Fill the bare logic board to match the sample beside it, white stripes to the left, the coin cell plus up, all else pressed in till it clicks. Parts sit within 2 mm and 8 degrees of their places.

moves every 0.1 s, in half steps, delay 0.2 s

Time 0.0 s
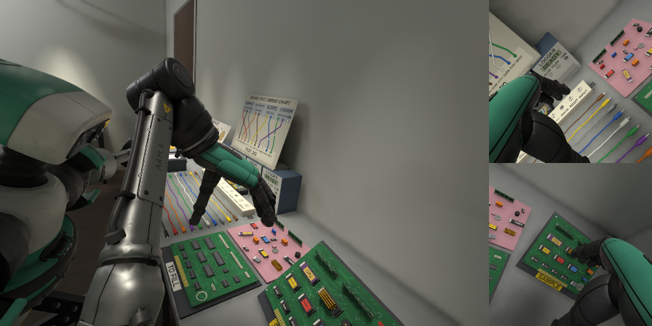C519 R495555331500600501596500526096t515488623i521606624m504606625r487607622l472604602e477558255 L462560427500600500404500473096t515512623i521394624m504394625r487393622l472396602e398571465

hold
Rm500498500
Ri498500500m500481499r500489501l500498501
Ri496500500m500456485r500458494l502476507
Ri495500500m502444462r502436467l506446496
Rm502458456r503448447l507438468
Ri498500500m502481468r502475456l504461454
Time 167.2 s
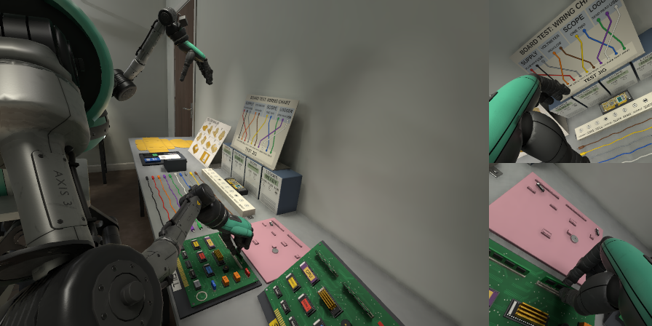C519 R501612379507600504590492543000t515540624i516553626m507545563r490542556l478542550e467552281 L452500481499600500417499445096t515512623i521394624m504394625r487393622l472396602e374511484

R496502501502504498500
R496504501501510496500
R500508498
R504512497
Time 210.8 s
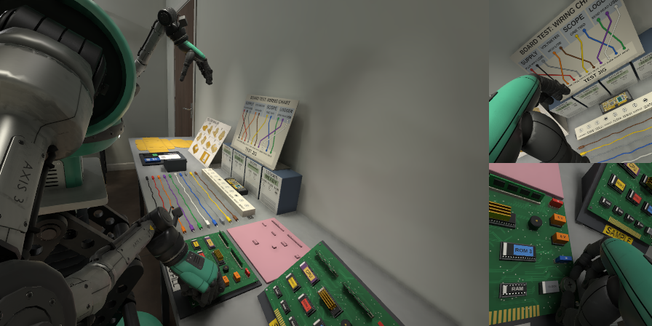C519 R482622348500600500600500493009t518529607i518562607m507544568r490541561l479540555e458544268 L452500480499600500417499445096t515512623i521394624m504394625r487393622l472396602e376511489

Rt499495500m500500504
Ri499503499m500500504r500500502l500500502
Ri500499500m500500503r500500502
Rr500500502
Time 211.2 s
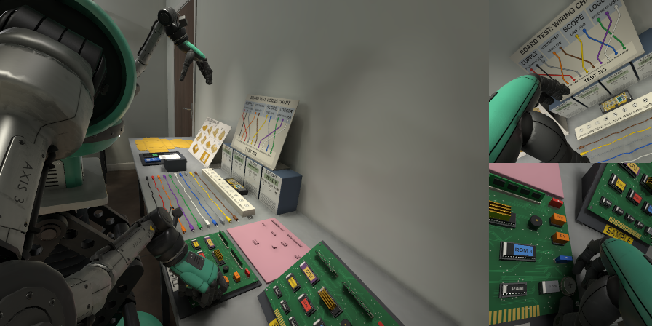C519 R482622347500600500600500493021t517522607i516574608m507544572r490541563l479540557e458544268 L452500480499600500417499445096t515512623i521394624m504394625r487393622l472396602e376511489

Rr500500502l500499501
R500498500
Rr500499501
R500494500l501500501
R500490500
R500484500
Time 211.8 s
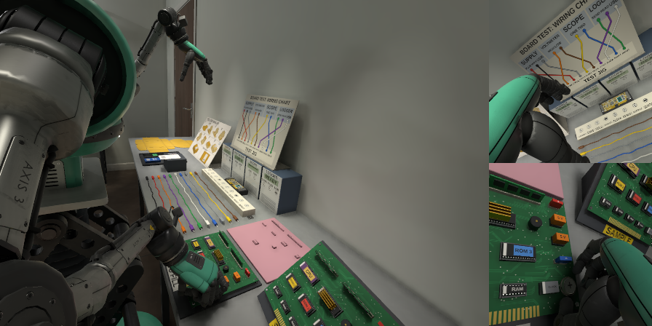C519 R482622348500600500600500493020t517522607i517572608m506544574r490541566l478539559e458544268 L452500480499600500417499445096t515512623i521394624m504394625r487393622l472396602e376511489

R500478500500498500500
R500470500500490500500
R500466500500478498500
R502462500501466494500
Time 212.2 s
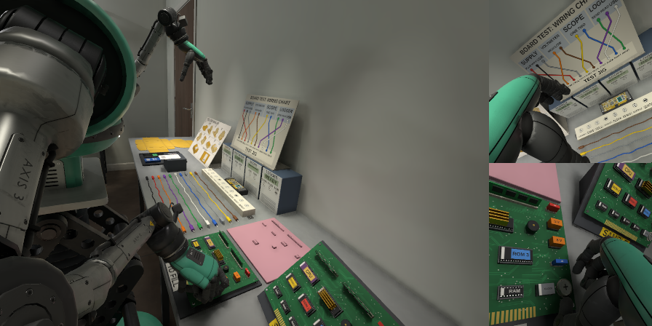C519 R482618348500600500600500494020t517522607i517572608m506544574r490540566l479539559e459541267 L452500480499600500417499445096t515512623i521394624m504394625r487393622l472396602e376511489

R506460501500454492500
R526460507502442491500
R547460511504434491500
R547460501506430491500
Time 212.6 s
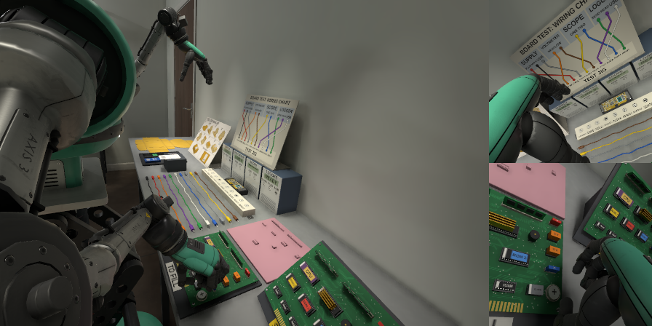C519 R483611347504600500598496517020t517522607i517572608m506544574r490540566l479539559e466531264 L452500480499600500417499445096t515512623i521394624m504394625r487393622l472396602e376511489

R528460489507428493500
R501460484507426495500e555340555
R483460487507428495500e520380543
R472466493507438495500e503416524
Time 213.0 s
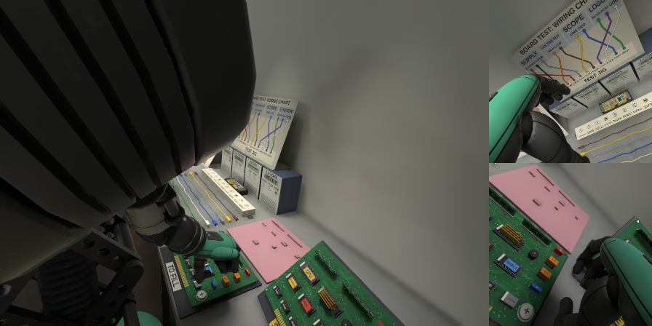C519 R492601347510599508573487567020t517522607i517572608m507544574r490540566l479539559e486491271 L452500480499600500417499445096t515512623i521394624m504394625r487393622l472396602e376511489

R471472497507448497500e495448515
R484480501506460499500
R498486500504472501500
R502492500502484502500
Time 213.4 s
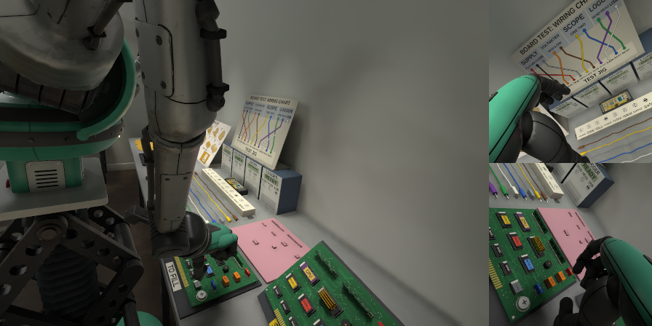C519 R486594347508598517538481590020t517522607i517572608m507544574r490540566l479539559e485478275 L451500480499600500417499445096t515512623i521394624m504394625r487393622l472396602e376511489

hold
hold
hold
hold
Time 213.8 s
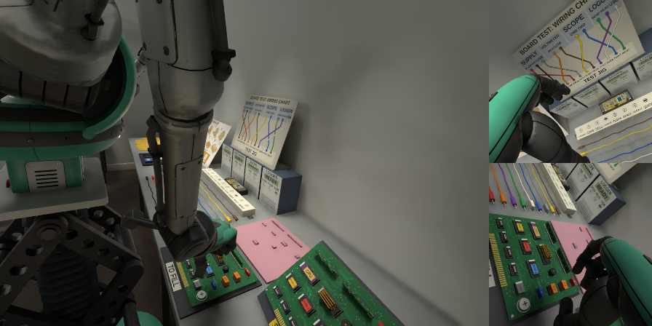C519 R486593347506598519529480594020t517522607i517572608m507544574r490540566l479539559e485476276 L452500480499600499417499445096t515512623i521394624m504394625r487393622l472396602e376511489

hold
R500500502
hold
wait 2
Rt500500501i500501502
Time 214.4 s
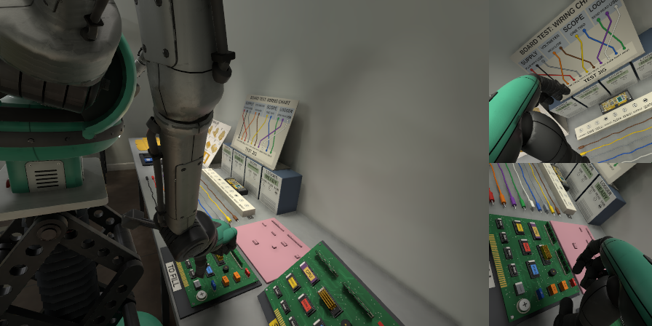C519 R486593347506598519529480593020t517522607i517572608m507544574r490540566l479539559e485477275 L452500480499600500417499445096t515512623i521394624m504394625r487393622l472396602e376511489

Rt501495508i499507510
Rt502483516i498520516
Rt500472516i499527514
Rt500472508i500522506
Rt498483501
Rt498492498i501505498
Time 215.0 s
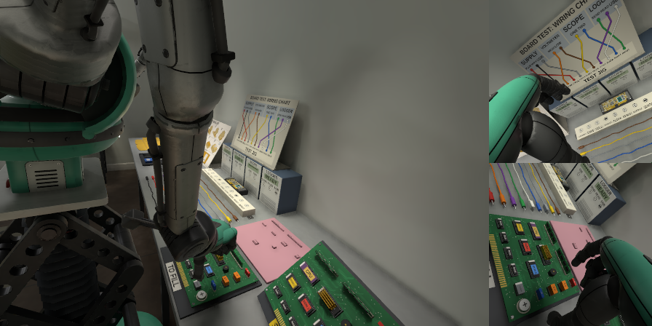C519 R486593347506598519529480593061t517496625i515601625m507544574r490540566l479539559e485477275 L452500480499600500417499445096t515512623i521394624m504394625r487393622l472396602e376511489

Ri500505498
hold
hold
R496500503t500509501i500497500
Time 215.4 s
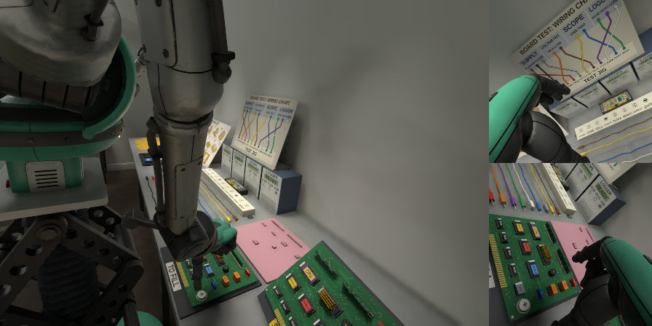C519 R486593347506598519529480593069t515488623i515601625m507544574r490540566l479539559e485477275 L452500480499600500417499445096t515512623i521394624m504394625r487393622l472396602e376511489

R494500503500502500500t500510501i500496500
R498504502498510500500t500509501
R506510501496520501500t500507501i500502499
R516520501494534503500t500507500i500504498
R525528503491546506500
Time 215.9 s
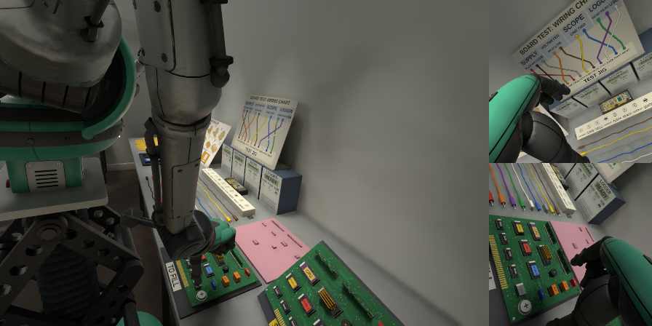C519 R486594347507598518534481592055t516498624i515593627m507544574r490540566l479539559e485479275 L452500480499600500417499445096t515512623i521394624m504394625r487393622l472396602e376511489

R528532509487560509500t500504500i500509498
R523534516487568509500t500505500
R503536516488564510500t500505500
R480536510490554510500
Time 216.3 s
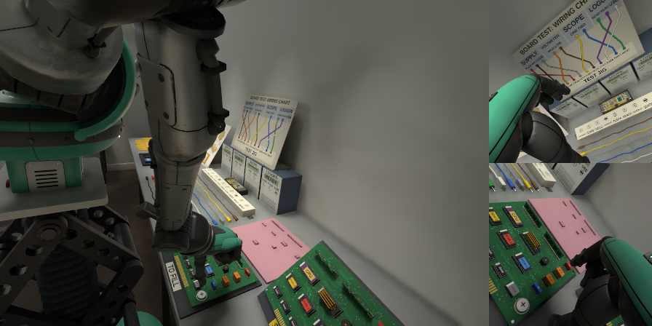C519 R491600349506599509566489575050t516505624i515597626m507544574r490540566l479539559e486494271 L452500480499600500417499445096t515512623i521394624m504394625r487393622l472396602e376511489

R465532500493542507500t500504500
R462526495495530505500t499504500
R468518494498516502500t500504500
R477512494t500504500
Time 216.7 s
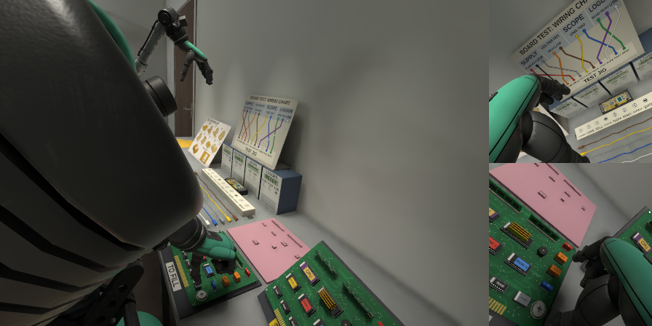C519 R488607350501600502587498549048t516509624i515601625m506544574r490540566l479539559e477514264 L452500480499600499417499445096t515512623i521394624m504394625r487393622l472396602e376511489

R487508496t500503500
hold
Rt500502500
R500498500t500502500
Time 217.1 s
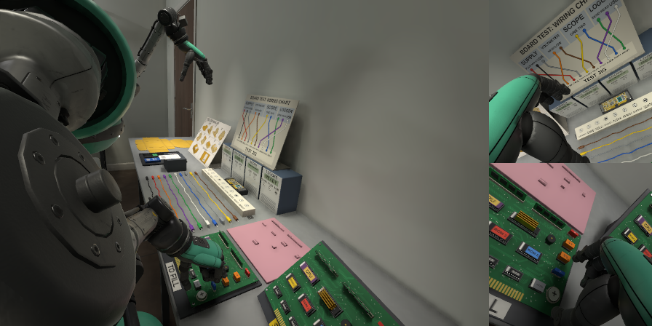C519 R483610349500600501590499543043t515514624i515601625m507544574r490540566l479539559e472520263 L452500480499600499417499445096t515512623i521394624m504394625r487393622l472396602e376511489

hold
Rt500502500
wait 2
Rt500499500i500498501
Rt500506499i500491502m500500499r500501498l500500499
Rt500501500i500497500m500500501r500501500l500499500
Ri500498499r500500501
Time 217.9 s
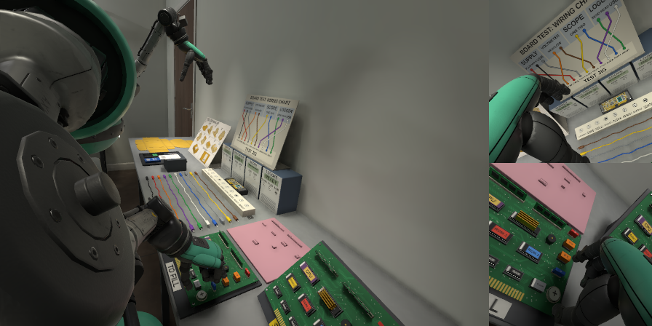C519 R482610349500600501590499543040t515517624i515601625m507544574r490540566l479539559e472520263 L452500480499600500417499445096t515512623i521394624m504394625r487393622l472396602e376511489

Rt500500501i500500499m500500501r500500501l500500501
Rt500501500i500497499
Ri500495500
Rt500502500i500495500
